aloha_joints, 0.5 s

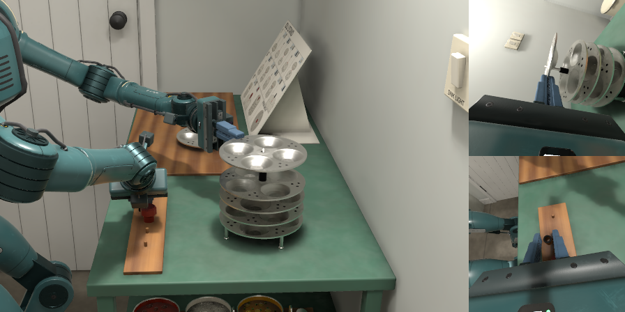R joints 76 64 -104 117 -74 33 -50, 383 -129 36, 8 70 -71, 99 -11 1, 23. L joints 58 9 -69 70 -37 14 2, 581 -165 175, 37 -93 1, 1 -1 -100, 3. Torso joints 342. Base. Camera 305 -1276 628, 22 89 -40, 97 -23 2
[1.009, 0.166, -1.211, 1.218, -0.642, 0.252, 0.030, 0.02, 1.321, 1.114, -1.809, 2.039, -1.287, 0.574, -0.880, 0.21, 0.342, 0.000, 0.000, 0.000]

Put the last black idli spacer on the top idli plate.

[0.980, 0.150, -1.184, 1.192, -0.646, 0.275, -0.004, 0.00, 1.318, 1.114, -1.805, 2.035, -1.275, 0.578, -0.892, 0.00, 0.342, 0.000, 0.000, 0.000]
